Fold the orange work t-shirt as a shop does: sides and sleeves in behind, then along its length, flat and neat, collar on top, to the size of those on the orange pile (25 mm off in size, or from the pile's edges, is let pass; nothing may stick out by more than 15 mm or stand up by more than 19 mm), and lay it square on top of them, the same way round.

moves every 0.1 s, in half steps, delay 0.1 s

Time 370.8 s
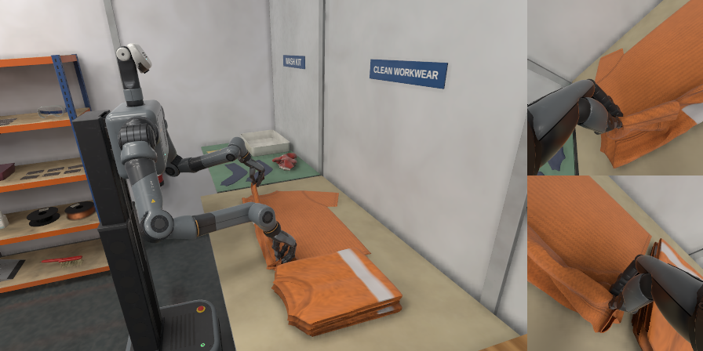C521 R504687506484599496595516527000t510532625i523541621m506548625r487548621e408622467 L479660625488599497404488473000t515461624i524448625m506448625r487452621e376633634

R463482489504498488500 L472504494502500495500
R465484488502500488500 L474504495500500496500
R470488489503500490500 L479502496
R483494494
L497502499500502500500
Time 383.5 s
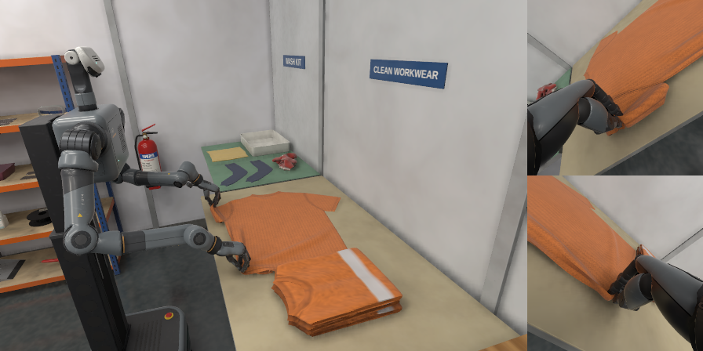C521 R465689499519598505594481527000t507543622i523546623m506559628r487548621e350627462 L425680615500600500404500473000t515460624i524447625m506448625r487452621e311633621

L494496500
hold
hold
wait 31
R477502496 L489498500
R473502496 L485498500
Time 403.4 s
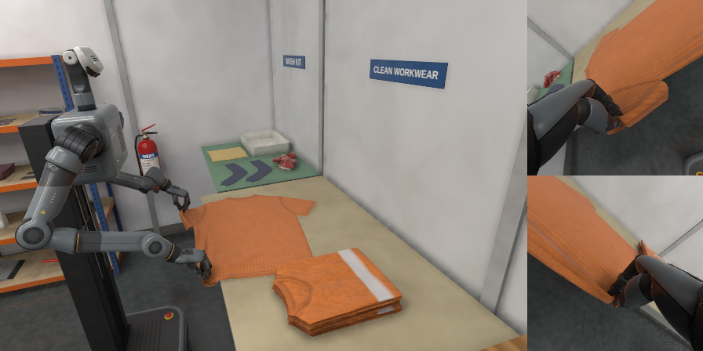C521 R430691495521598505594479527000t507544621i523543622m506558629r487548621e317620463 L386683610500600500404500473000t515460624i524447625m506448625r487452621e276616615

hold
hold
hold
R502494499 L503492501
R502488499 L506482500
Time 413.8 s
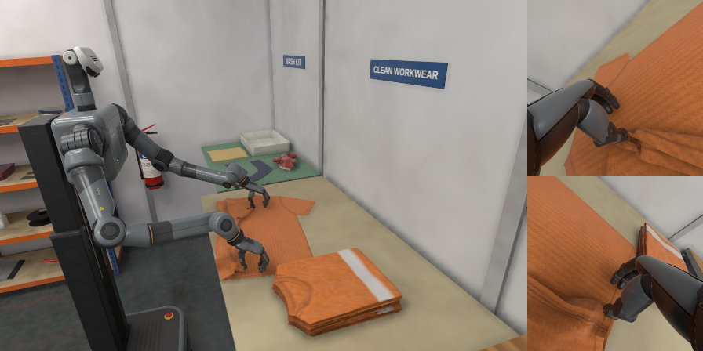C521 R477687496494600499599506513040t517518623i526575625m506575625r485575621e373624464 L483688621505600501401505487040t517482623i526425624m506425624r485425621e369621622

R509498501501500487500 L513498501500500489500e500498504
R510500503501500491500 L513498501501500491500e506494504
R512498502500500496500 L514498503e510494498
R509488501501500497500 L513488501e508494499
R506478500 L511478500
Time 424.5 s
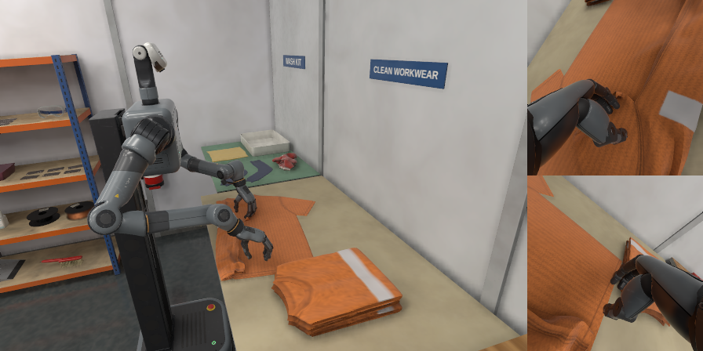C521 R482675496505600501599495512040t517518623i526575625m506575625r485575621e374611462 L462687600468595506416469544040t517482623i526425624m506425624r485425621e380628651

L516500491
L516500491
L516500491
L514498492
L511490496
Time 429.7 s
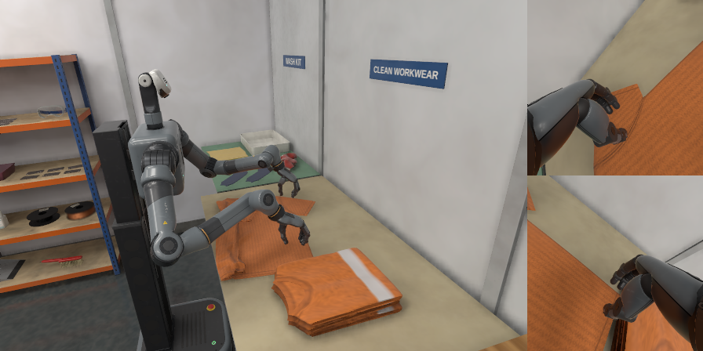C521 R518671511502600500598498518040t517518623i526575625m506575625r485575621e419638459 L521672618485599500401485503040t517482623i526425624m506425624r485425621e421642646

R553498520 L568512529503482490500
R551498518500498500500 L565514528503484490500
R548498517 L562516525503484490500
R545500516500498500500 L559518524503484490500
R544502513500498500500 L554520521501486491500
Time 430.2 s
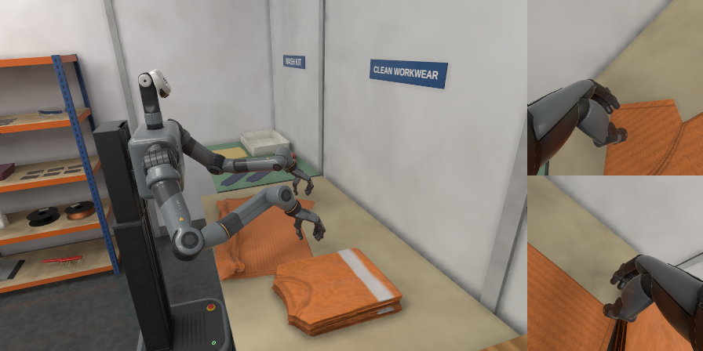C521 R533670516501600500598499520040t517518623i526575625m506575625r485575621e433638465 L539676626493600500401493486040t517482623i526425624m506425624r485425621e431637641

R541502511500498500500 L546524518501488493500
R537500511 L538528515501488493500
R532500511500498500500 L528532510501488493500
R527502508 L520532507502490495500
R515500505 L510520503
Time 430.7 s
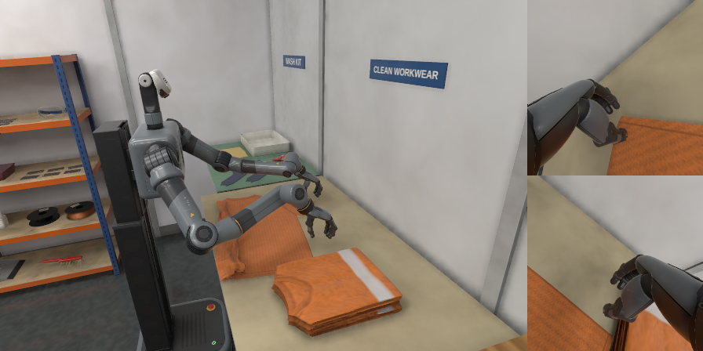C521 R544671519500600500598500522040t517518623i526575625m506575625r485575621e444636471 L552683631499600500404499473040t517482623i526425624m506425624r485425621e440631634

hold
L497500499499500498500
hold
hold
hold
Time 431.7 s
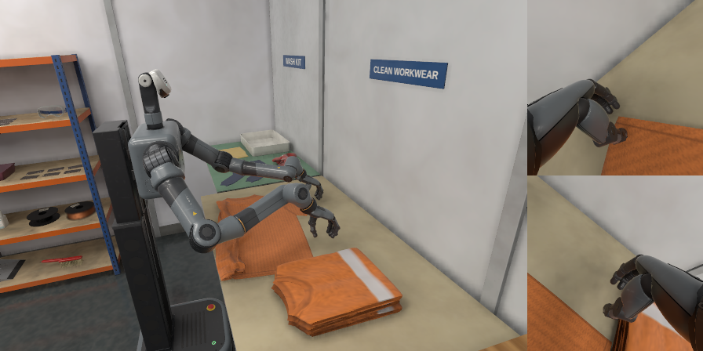C521 R546671519500600500598500522040t517518623i526575625m506575625r485575621e444636472 L552687631501600500404501472040t517482623i526425624m506425624r485425621e439632634

L496512501499498498500
hold
hold
L500502500
L500502500
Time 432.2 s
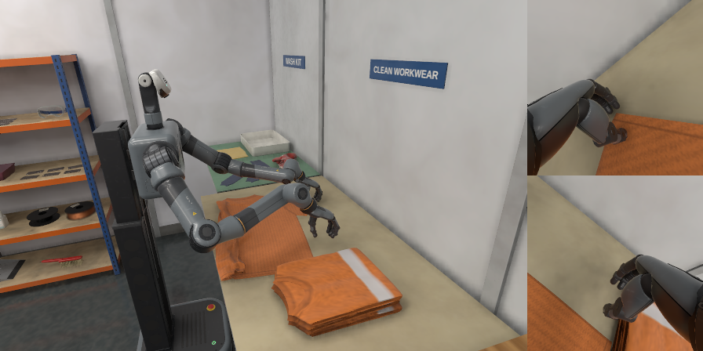C521 R546671519500600500598500522040t517518623i526575625m506575625r485575621e444636472 L552689631502600500404502471040t517482623i526425624m506425624r485425621e438633634

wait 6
Lt500500501
hold
hold
hold
Lt499501500
hold
Lt500496499i500501500m500502500r500503500
L498502501t500494499i500504500m500505500r500505500
L496502500r500505500
L496500500t500496500i500503500m500505500r500505500
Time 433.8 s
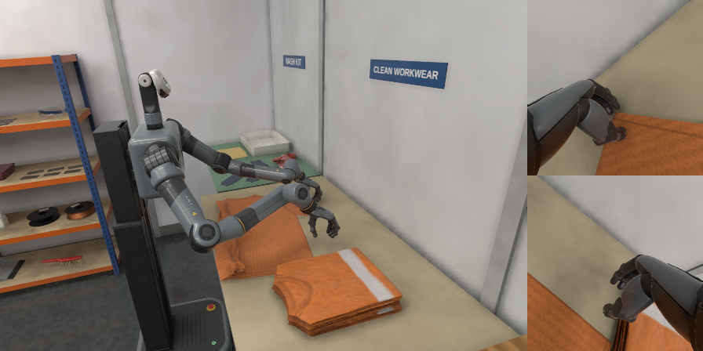C521 R546671519500600500598500522040t517518623i526575625m506575625r485575621e444636472 L551689631502600500404502471033t517478623i526428624m506428624r485428621e438633634

L496500500t500497500i500503500m500505500r500505500
L495500498t500497500i500503500m500505500r500505500
L495500498t500497500i500503500m500505500r500505500
L496502500t500497500i500503500m500505500r500505500
L496502500t500497500i500503500m500505500r500505500
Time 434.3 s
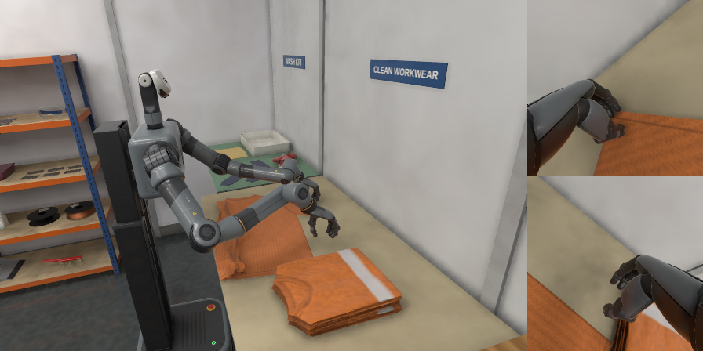C521 R546671519500600500598500522040t517518623i526575625m506575625r485575621e444636472 L550689631502600500404502471021t517472623i525433624m506437624r486437621e436635634

L495500498t500497500i500503500m500505500r500506500
L495502498t500497500i500503500m500505500r501506500
L496502500t500497500i500503500m500505500r501506500
L496502500t500497500i500503500m500505500r501506500
L496502500t500497500i500503500m500505500r501506500
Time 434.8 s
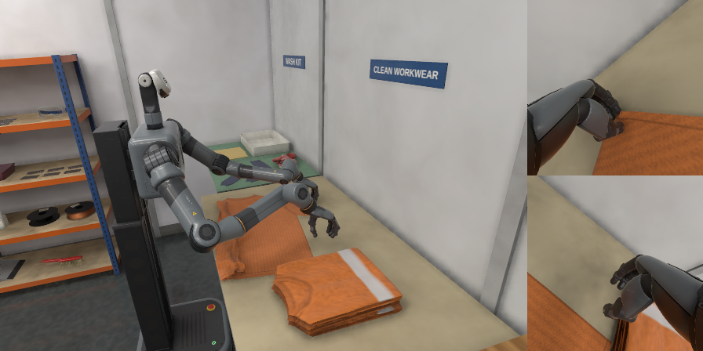C521 R546671519500600500598500522040t517518623i526575625m506575625r485575621e444636472 L549689630502600500404502471011t517468623i525437624m506444625r487445621e435636635

L496500500t500497500i500503500m500505500r501506500
L496500500t500497501i500504501m500505500
L495502498t500497501m500505500r500503499
L497502499t500496500i500505500
Lt500494499i499507499m500503499
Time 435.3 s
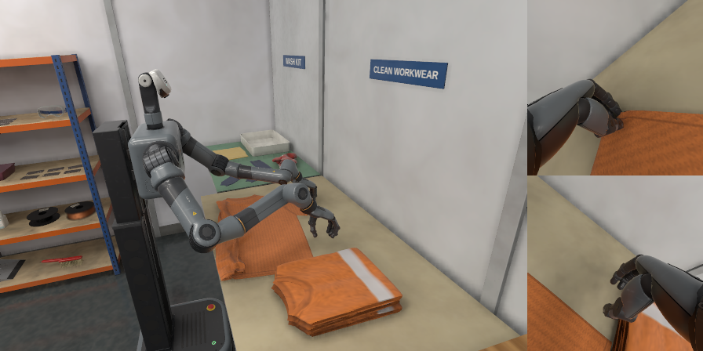C521 R546671519500600500598500522040t517518623i526575625m506575625r485575621e444636472 L547689630502600500404502471000t517463624i524442625m506450626r487452621e434637635

L500502500t500494500i499507500
Lt500496500i499506500
Lt500497499i499506499
Lt502481493i499512495m500507496
Lt504467485i498519491m500511494
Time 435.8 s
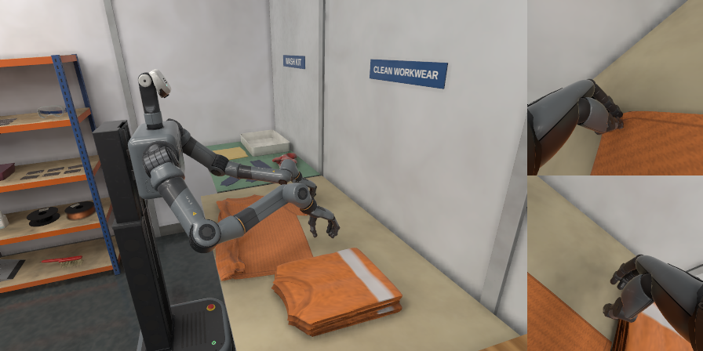C521 R546671519500600500598500522040t517518623i526575625m506575625r485575621e444636472 L548689630502600500404502471000t517463625i524447626m506450626r487453621e434637635

Lt506457477i498525487m500514492
hold
hold
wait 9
L501496502
L501490504
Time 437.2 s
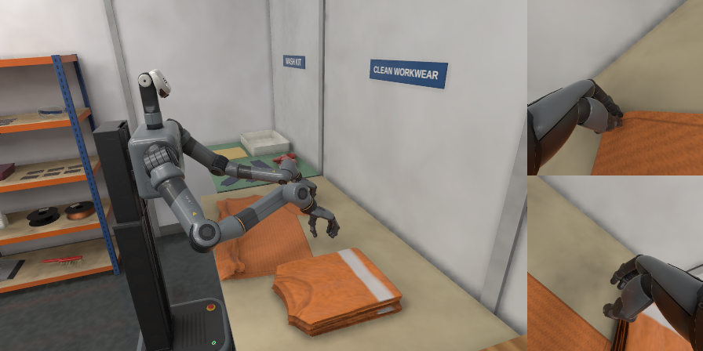C521 R546671519500600500598500522040t517518623i526575625m506575625r485575621e444636472 L547689630502600500404502471000t516459624i524448625m506450626r487453621e434637635

L505484507
L507480508
L507480508
L508482510t508464479
L510490509
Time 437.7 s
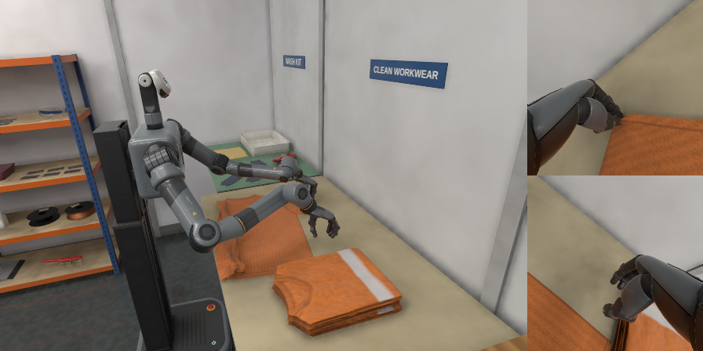C521 R546671519500600500598500522040t517518623i526575625m506575625r485575621e444636472 L549685632502600500404502471000t514456623i524448625m506450626r487453621e435635636

L509492507
L506494504
hold
hold
hold
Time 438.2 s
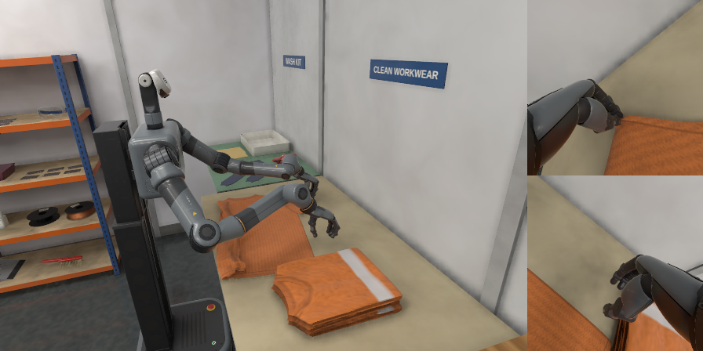C521 R546671519500600500598500522040t517518623i526575625m506575625r485575621e444636472 L550683633502600500404502471000t514456623i524448625m506450626r487453621e436634636

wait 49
L500500504
L502500510
L505500513
L505500513502498499500
L504502516
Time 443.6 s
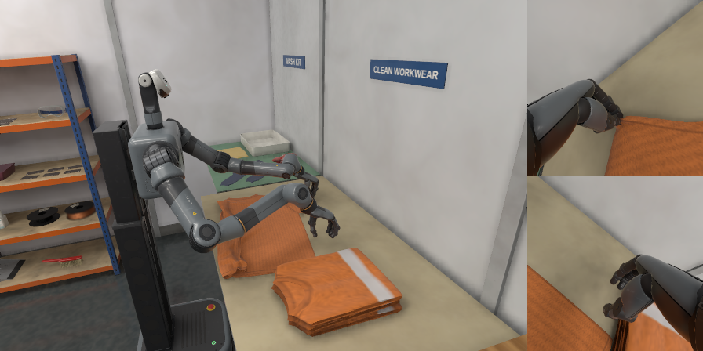C521 R546671519500600500598500522040t517518623i526575625m506575625r485575621e444636472 L551683635502600501404502471000t514456623i524448625m506450626r487453621e437633637

L505500517500498500500
L505500517500498500500
L506500519500498500500
L507500519500498500500
L506500519500498500500
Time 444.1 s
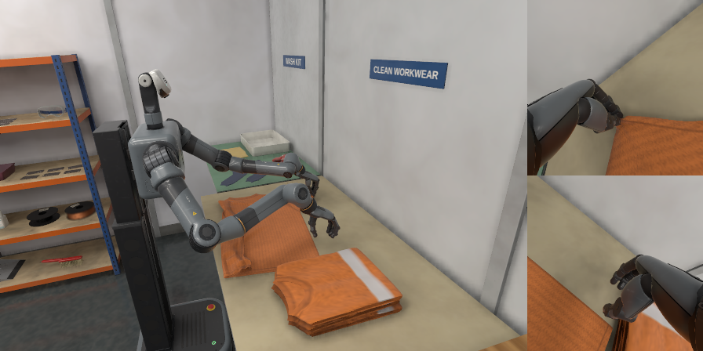C521 R546671519500600500598500522040t517518623i526575625m506575625r485575621e444636472 L553684640502600501405502469000t514456623i524448625m506450626r487453621e438632637

L504502520500498500500
L504500522500496500500
L506500519
L506500519502498499500
L503500518
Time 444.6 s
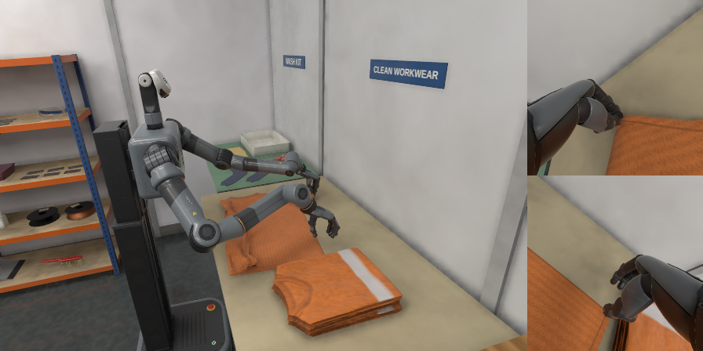C521 R546671519500600500598500522040t517518623i526575625m506575625r485575621e444636472 L554684646502600501406502467000t514456623i524448625m506450626r487453621e440629637

L503500518500498500500
L502500516
L502500514500498500500
L501502513
L502500510
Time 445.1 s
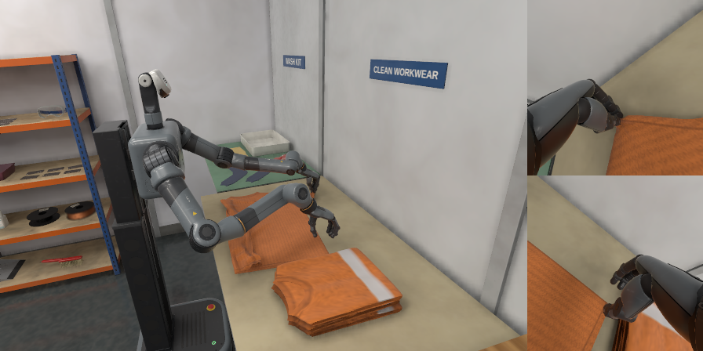C521 R546671519500600500598500522040t517518623i526575625m506575625r485575621e444636472 L555684650502600501406502466000t514456623i524448625m506450626r487453621e441628638

hold
hold
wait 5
R503508497
R506516493500502500500
R508524493
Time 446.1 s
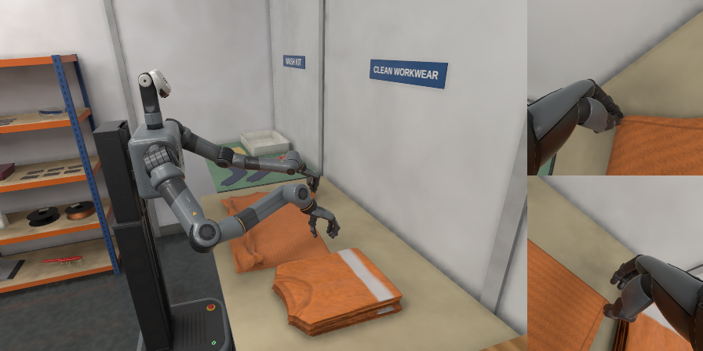C521 R546672519500600500598500522040t517518623i526575625m506575625r485575621e444636472 L555684650502600501406502466000t514456623i524448625m506450626r487453621e442627638

R508528493502502499500
R509530494502502499500
R508532493499504498500
R509534494499504498500
R507536495
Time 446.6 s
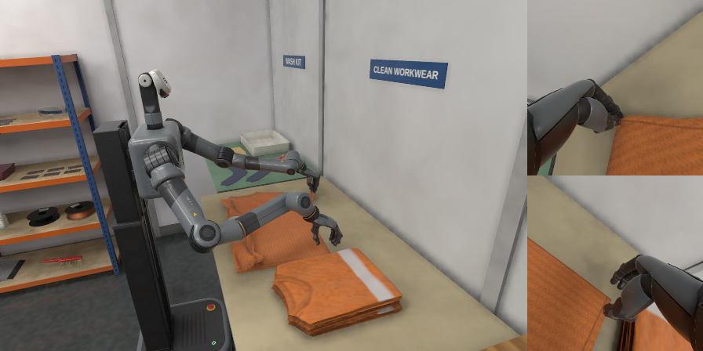C521 R548679517501600500598499519040t517518623i526575625m506575625r485575621e444638473 L555684650502600501406502466000t514456623i524448625m506450626r487453621e442627638

R505532496502502499500
R503528497
R501518497499502498500
hold
R498500501
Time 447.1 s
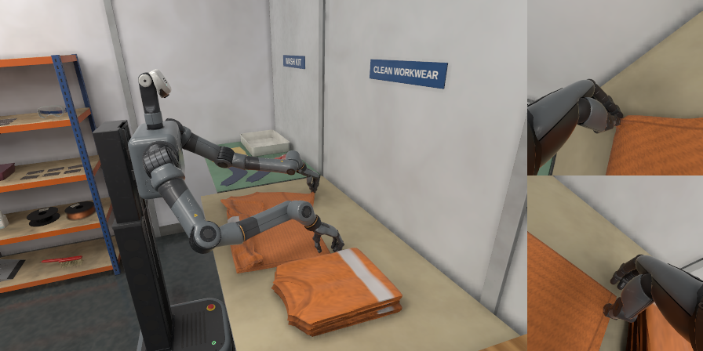C521 R549687516501600501598499517040t517518623i526575625m506575625r485575621e443640475 L555684650502600501406502466000t514456623i524448625m506450626r487453621e442627638

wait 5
R500498500
hold
hold
hold
R500504500
R500514500500502500500
R500518500
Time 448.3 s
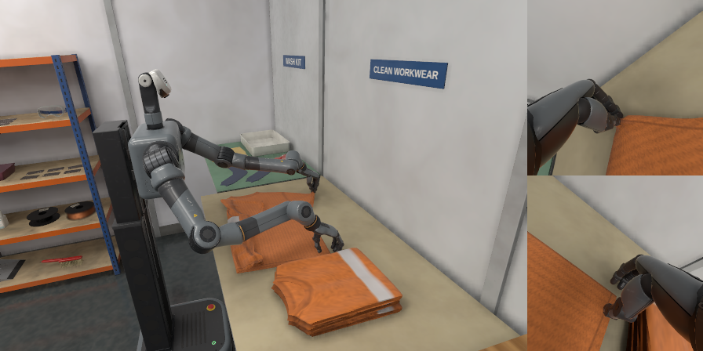C521 R549687516502600500599498517040t517518623i526575625m506575625r485575621e443640475 L555684650502600501406502466000t514456623i524448625m506450626r487453621e442627638

hold
R500504500
hold
hold
R500502500
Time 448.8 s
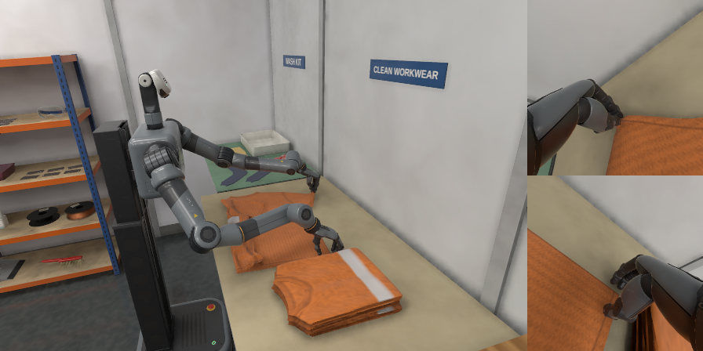C521 R549690516502600500599498516040t517518623i526575625m506575625r485575621e443640476 L555684650502600501406502466000t514456623i524448625m506450626r487453621e442627638

hold
hold
R498502501
hold
R500502500
hold
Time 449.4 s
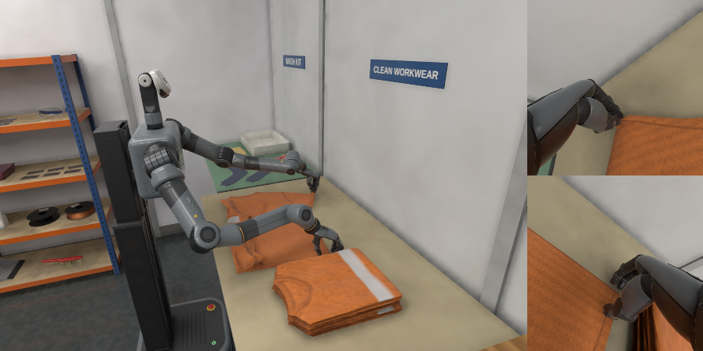C521 R549691516502600500599498516040t517518623i526575625m506575625r485575621e442641476 L555684650502600501406502466000t514456623i524448625m506450626r487453621e442627638

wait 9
R500502500
hold
R500502500
hold
hold
hold
R500502500
hold
hold
Rt500503500i500496499m500496499r500496500
R497502499t500505500i499494500m500494500r501494500
R496502500
R496502500t500504500i500496500m500495500r501494500
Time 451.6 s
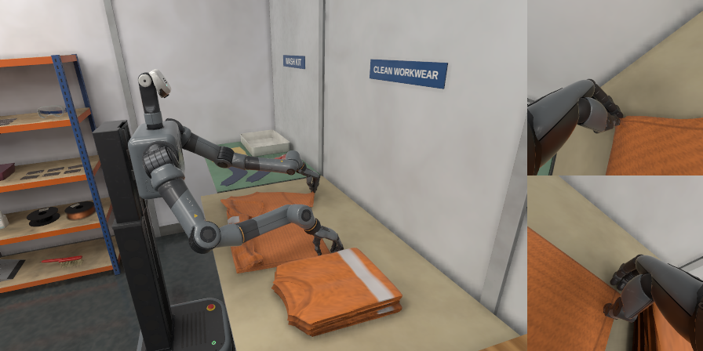C521 R549691516501600500599499516035t517520623i526572624m506572625r485572621e442641476 L555684650502600501406502466000t514455623i524449625m506449626r487453621e442627638

R495502498t500504500i499494500m500494500r501494500
R495502498t500504500m500494500r501494500
R496502500t500504500i500495500m500494500r501494500
R496502500t500504500i499494500m500494500r501494500
R496502500t500504500i499494500m500494500r501494499 L500500500
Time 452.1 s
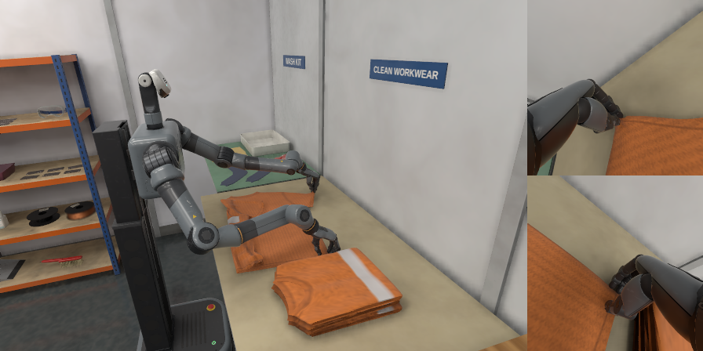C521 R547691516501600500599499516020t516526623i525563625m506562625r486562622e441641476 L555684650502600501406502466000t514455623i524449625m506449626r487453621e442627638

R497502497t501504500i499494500m500494500r501494499
R497502497t501505500i499494500m500494500r501494500
R496502500t500505500i499494500m500494500
R496502500t500505500i499493499m500494499r500495500
R495502498t500505500i499493499m500494499r501494500
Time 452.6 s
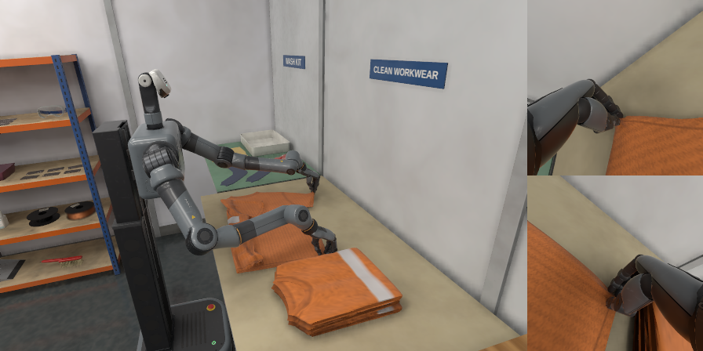C521 R546691516501600500599499516006t517532624i524555625m506554625r487553621e440641475 L555684650502600501406502466000t514455623i524449625m506449626r487453621e442627638

R495502498t500506500i500494499m500495499
R496502500t500506500
R496502500t500504499i500498499m500498499
Rt502520493i499488495m500492496
Rt504533485i498480491m500488494
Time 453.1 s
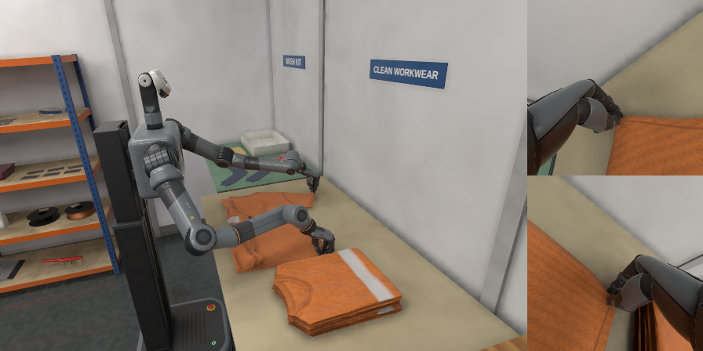C521 R545691515502600500599498516000t517534625i524551625m506551626r487547621e439641474 L555684651502600501406502466000t514455623i524449625m506449626r487453621e442627638

Rt506541478i498475487m500485492
hold
R499502498
hold
Rt506541478
Ri498475487m500484491
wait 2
R500500500
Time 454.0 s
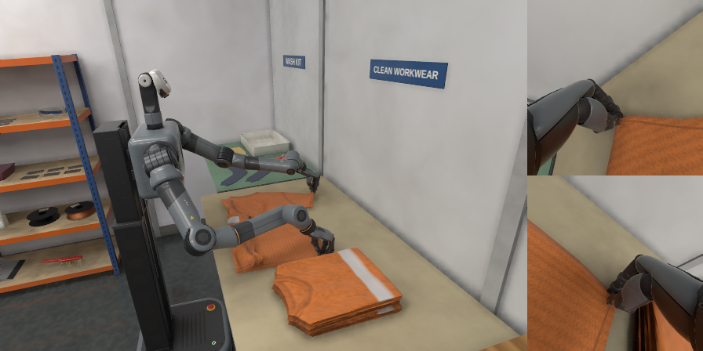C521 R545691515502600500599498516000t517535624i524550625m506551626r487547621e439641474 L555684651502600501406502466000t514455623i524449625m506449626r487453621e442627638

R500496500
R503494501
R504490500
R504488500
R505488502
R507490501
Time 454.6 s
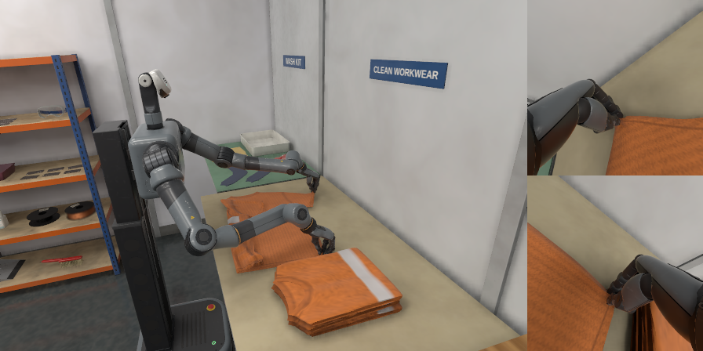C521 R546689515501600500599499516000t517535624i524550625m506551626r487547621e440641474 L555684650502600501406502466000t514455623i524449625m506449626r487453621e442627638

R507490501
R507490501
R507492501
R507492501
R508492503
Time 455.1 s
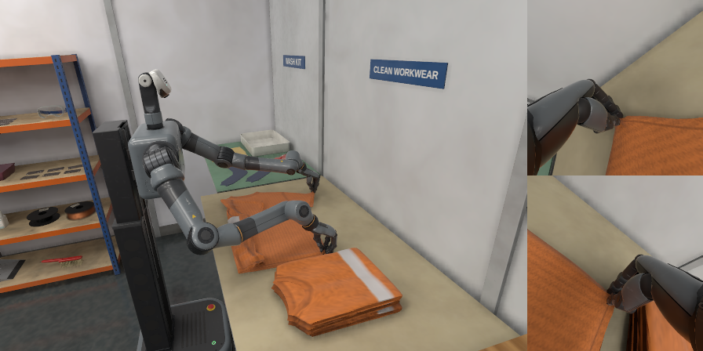C521 R548686516502600500599498516000t517535624i524550625m506551626r487547621e441640475 L555684650502600501406502466000t514455623i524449625m506449626r487453621e442627638

R507494501
hold
hold
hold
R503500501500498500500
R508500503
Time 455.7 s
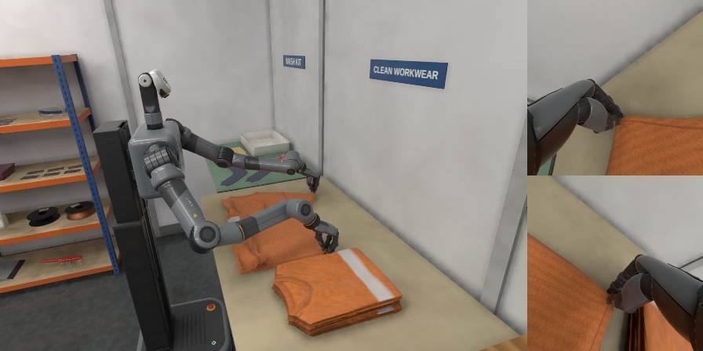C521 R549685516502600500599498516000t517535624i524550625m506551626r487547621e443640475 L555684650502600501406502466000t514455623i524449625m506449626r487453621e442627638

R512500504500496500500
R512500504
R514498503499496498500
R515500505499494498500
R515500505
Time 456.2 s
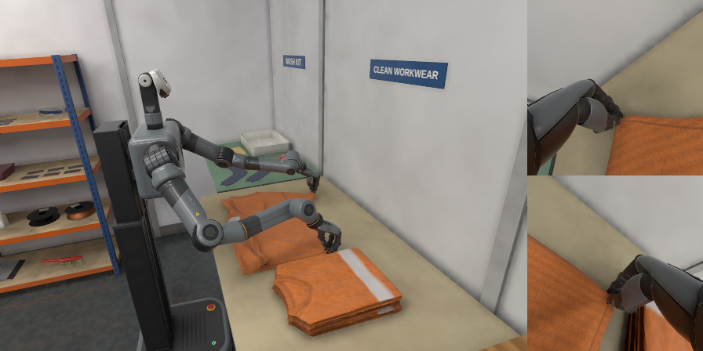C521 R552685517502600500598498520000t517535624i524550625m506551626r487547621e446638477 L555684650502600501406502466000t514455623i524449625m506449626r487453621e442627638

R512498504500496500500
R510500503
R510500503500496500500
hold
hold
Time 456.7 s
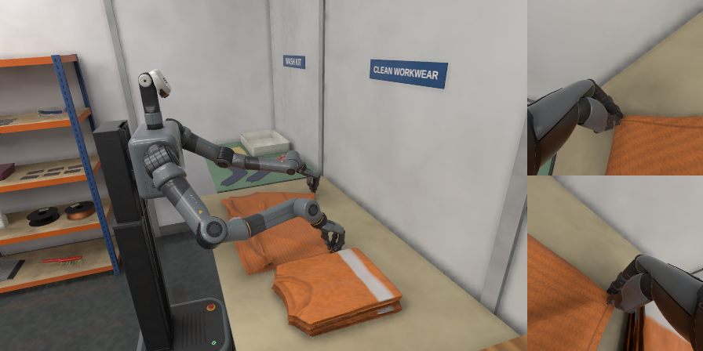C521 R555685518502600500597498523000t517535624i524550625m506551626r487547621e448637478 L555684650502600501406502466000t514455623i524449625m506449626r487453621e442627638

hold
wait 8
R500498500 L498498501
R498494501 L496490500
R496490500 L493480499
R495488498 L490474497
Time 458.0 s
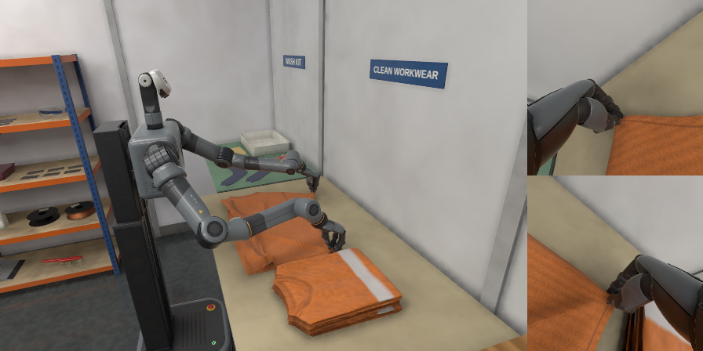C521 R555685518502600500597498524000t517535624i524550625m506551626r487547621e448637478 L554683650502600501406502465000t514455623i524449625m506449626r487453621e441628639

R495486498 L488472498
R493484499 L486472497
R493484499 L485470495
R492484497 L483468496
R490482497 L481466495
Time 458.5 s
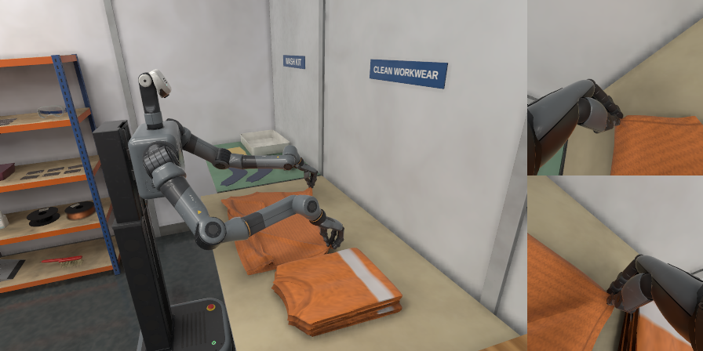C521 R554681518502600500597498524000t517535624i524550625m506551626r487547621e447637476 L551676650502600501406502466000t514455623i524449625m506449626r487453621e437630642

R488482498 L478466494
R488482496 L476466494
R485482495502500499500 L473464496500500500500
R485482495501500497500 L469466493501500497500
R485482495500500496500 L466466490e473512519
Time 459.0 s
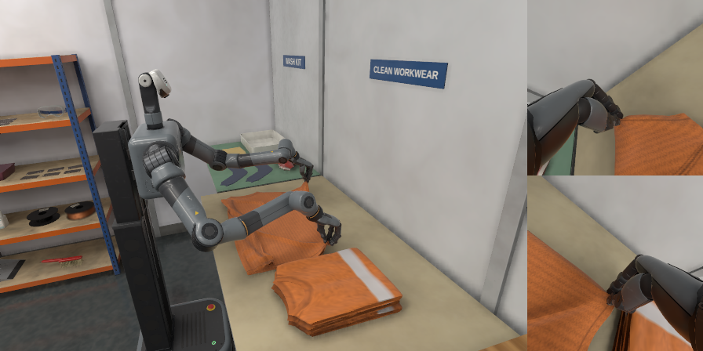C521 R551677517502600501597498524000t517535624i524550625m506551626r487547621e445637473 L545666648502600501406503465000t514455623i524449625m506449626r487453621e432634646

R483482496501500493500 L464464491501500497500
R481482497501500493500 L462466492501502497500
R479484496502500495500 L460468490501502497500
R478486494502500495500 L457468489500500496500
R478486494502500495500 L454470488500500496500
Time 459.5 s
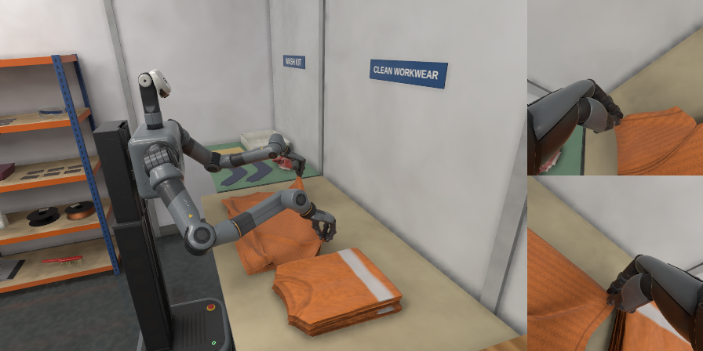C521 R546671516508600502597491523000t517535624i524550625m506551626r487547621e438638468 L534656645506600503406507466000t514455623i524449625m506449626r487453621e422639651

R475488493501500493500 L452474487501502497500
R475488493501500493500 L450476488501502497500
R475490493502500495500 L448480489501500497500
R474492493502500495500 L447482487501500497500
R474494493501500493500 L445486486501500497500
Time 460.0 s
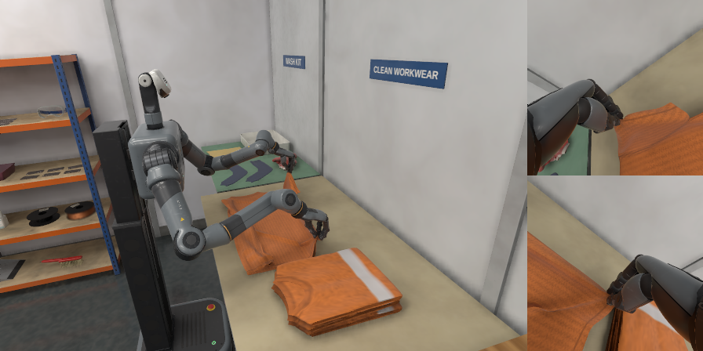C521 R540668514514599504596486523000t517535624i524550625m506551626r487547621e432639465 L522650642510599504406511467000t514455623i524449625m506449626r487453621e414643653

R472494494500500494500 L443488486500500496500
R472496494501500493500 L443492486500502496500
R471498492501500493500 L441496487503502497500
R471502492502500495500 L442500485503500497500e449512508
R472504494502500495500e463502489 L442504485500500496500
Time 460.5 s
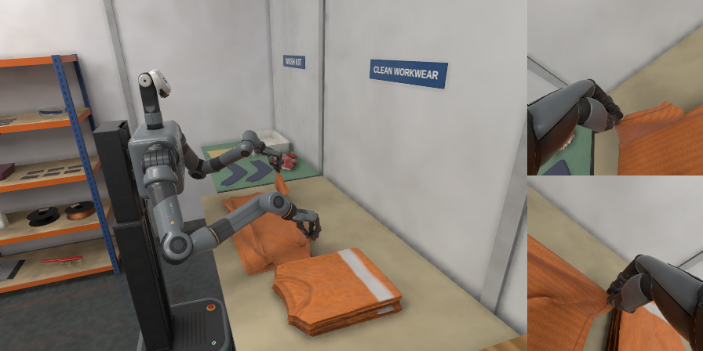C521 R532667512521598505595479523000t517535624i524550625m506551626r487547621e420640462 L505647638515599505407516468000t513455622i524449625m506449626r487453621e398648654

R474506493501500493500e461500490 L443508486500502496500
R473506492501500493500 L443510486501502497500
R473508492501500493500 L445514486501500497500
R474510493501500493500 L445518486500500496500
R474512495502500495500 L447522487500502496500
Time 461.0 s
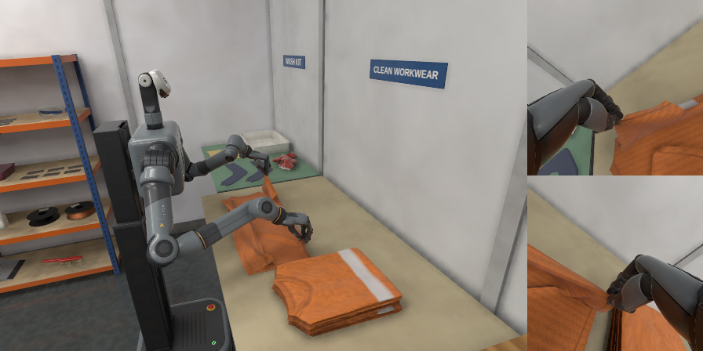C521 R525668511527596506593473523000t517535624i524550625m506551626r487547621e411641460 L491649635519598506407520469000t513455622i524449625m506449626r487453621e385650654

R474514495502500495500 L450526488501502497500
R476514494501500493500 L451528490503500497500
R478516494501502493500 L452530489502500495500
R480516493501502493500 L456530487
R481518495502500495500 L459532489501500497500
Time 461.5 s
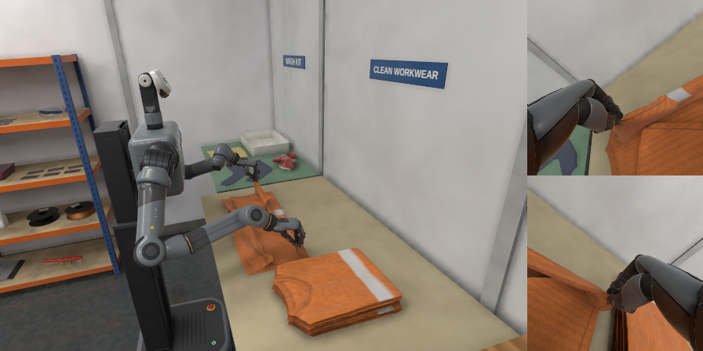C521 R518672509533594508592466521000t517536624i524550625m506551626r487547621e398643463 L476657631524597508408525470000t513455622i524449625m506449626r487453621e361648651

R481518495500500496500 L462534492500500496500
R483518496500500496500 L467534492
R488510498 L479522496
L493508499
L500502500500500500500
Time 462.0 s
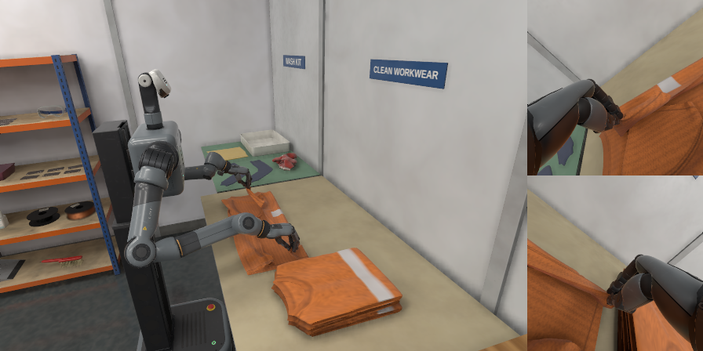C521 R514676508536593509590463521000t517536624i524550625m506551626r487547621e393643464 L467664629526596508408527471000t513454622i524449625m506449627r487453621e350645649

hold
hold
R500500500
hold
hold
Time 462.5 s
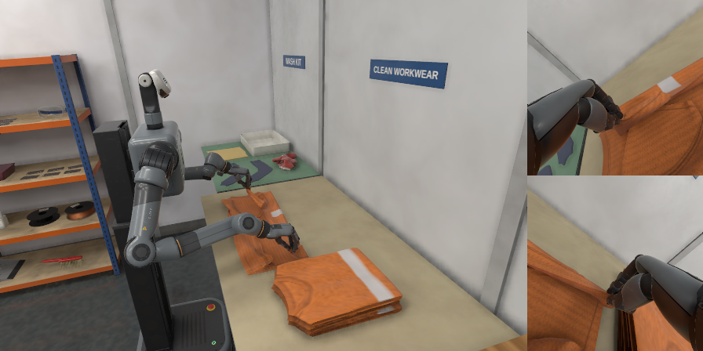C521 R514676508536593509590463521000t517536624i524550625m506551626r487547621e393643464 L467665629526596508408527471000t513454622i524449625m506449627r487453621e350645649

hold
R497504499501500497500 L493506499501500497500
R495508498500500496500 L486514497501502497500e479488502
R492512497500500496500 L481520497e475486502
R492514497502500495500 L481524497501500497500e472486494
R493516499501500493500 L481528495500500496500
